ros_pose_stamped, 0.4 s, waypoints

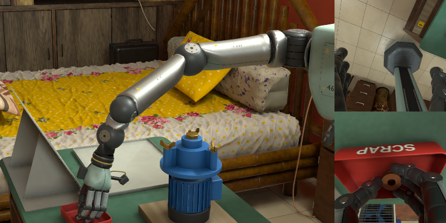R 758 -399 28, 33 -7 -94, 17 98 -2, 24, tips 0 -20 145, 23 9 144, 0 22 147, -23 11 145. L 449 213 339, 0 0 -100, 0 -100 0, 126, tips 0 76 145, 23 -74 147, 0 -74 147, -23 -74 147. Base. Camera 1512 777 781, -63 -71 -31, -75 66 2
right_pose: {position: {x: 0.7579, y: -0.3991, z: 0.0277}, orientation: {x: 0.084, y: 0.981, z: -0.023, w: 0.172}}
right_gripper: {position: 0.0243}
right_thumb: {thumb_x: 0.0000, thumb_y: -0.0201, thumb_z: 0.1451}
right_index: {index_x: 0.0230, index_y: 0.0093, index_z: 0.1441}
right_middle: {middle_x: 0.0000, middle_y: 0.0220, middle_z: 0.1475}
right_ring: {ring_x: -0.0230, ring_y: 0.0106, ring_z: 0.1448}
left_pose: {position: {x: 0.4485, y: 0.2127, z: 0.3385}, orientation: {x: 1.000, y: 0.000, z: -0.001, w: 0.000}}
left_gripper: {position: 0.1261}
left_thumb: {thumb_x: 0.0000, thumb_y: 0.0757, thumb_z: 0.1449}
left_index: {index_x: 0.0230, index_y: -0.0740, index_z: 0.1466}
left_middle: {middle_x: 0.0000, middle_y: -0.0740, middle_z: 0.1466}
left_ring: {ring_x: -0.0230, ring_y: -0.0740, ring_z: 0.1466}
base: {forward: 0.0000, left: 0.0000, turn_left: 0.000}

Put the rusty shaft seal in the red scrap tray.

right_pose: {position: {x: 0.7579, y: -0.3993, z: 0.0274}, orientation: {x: 0.084, y: 0.981, z: -0.023, w: 0.172}}
right_gripper: {position: 0.0273}
right_thumb: {thumb_x: 0.0000, thumb_y: -0.0215, thumb_z: 0.1441}
right_index: {index_x: 0.0230, index_y: 0.0113, index_z: 0.1441}
right_middle: {middle_x: 0.0000, middle_y: 0.0244, middle_z: 0.1477}
right_ring: {ring_x: -0.0230, ring_y: 0.0126, ring_z: 0.1448}
left_pose: {position: {x: 0.4487, y: 0.2125, z: 0.3385}, orientation: {x: 1.000, y: 0.000, z: -0.001, w: 0.000}}
base: {forward: 0.0000, left: -0.0001, turn_left: 0.001}
